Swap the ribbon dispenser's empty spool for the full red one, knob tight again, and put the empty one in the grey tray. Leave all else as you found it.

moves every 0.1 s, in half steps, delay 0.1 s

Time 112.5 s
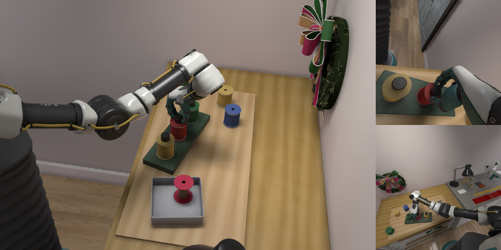C543 R502734519500600500428500569027t515525624i524567625m506567625r490540566l479540559e453688465

Rt504539483i498480493m499481492
Rt504539481i498480492m499482491r500500497l501500497
R496494502500512500500t504538483i497481493m499482492r500500497
R496494502500536500500t504534485i497483494m499484493r500500497l501501498
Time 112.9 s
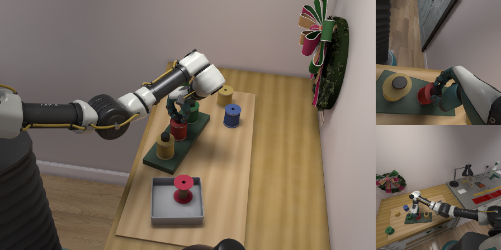C543 R502734519500600500428500569021t515529624i524564625m506565624r490540562l479540556e454688466

R496496502500562500500t503529489i497486496m500487495r500500497l500500498
R496496502501584499500t502524492i498489497m500490496l500500498
R496496502501596499500t501518495i498491498m500492498r500501497l500500498
R496496502501604499500t501514496i499493498m500494498l500501498
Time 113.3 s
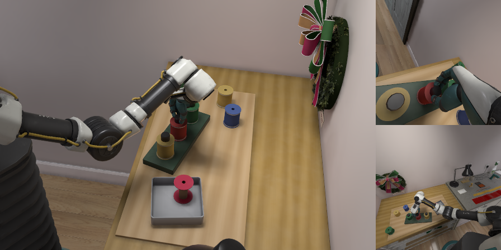C543 R502734519500600500465500594022t515528624i524564625m506565625r490540559l479540553e449700458

R496496502500610500500t501511497i499495498m500496498r500501498
R496496502500612500500t501509498i500497499m500497499r500501498l500501499
R497496500500614500500l500501499
R497496500500612500500t502515496i499494498m500494498r499502499
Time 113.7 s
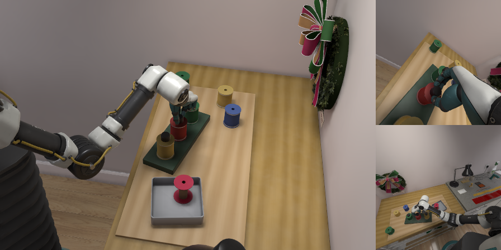C543 R502734519500600500538500593023t514527624i524565625m506566625r490541556l478541551e436714453

R497498500500614500500t503519495i498491498m500491497
R497498500499614499500
R497496500499614499500t503519494i499490497m500490496
R496498502497612500500t503517495i499491497m500491497
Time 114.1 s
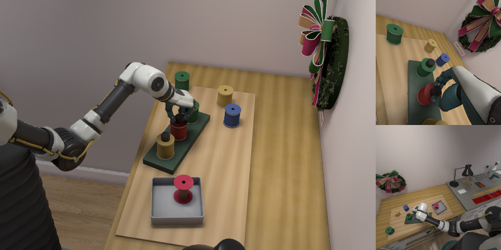C543 R502734519500600501592500540022t514528624i524565625m506565625r490543556l478542551e422717463

R497498500497614500500t503515496i499492498m500492497
R496498502497614500500
R496498502497614500500t503514496i498493498
R496498502499608501500t502513497m499493498
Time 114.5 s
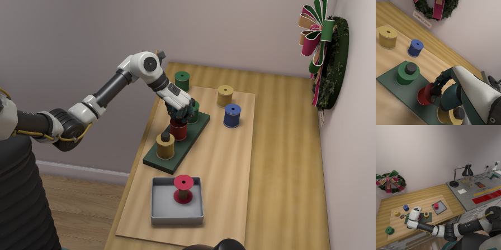C543 R502734519500600501593500464022t515528624i524565625m507565625r490543556l478542551e420710475

R497496500499602501500t502509498i499495499m499495499
R496496499499590501500t501503500i500498500m500498500
R496496499499570501500t500499500i501501500m501501500
R496498499499540501500t501497500i500503500m501503500
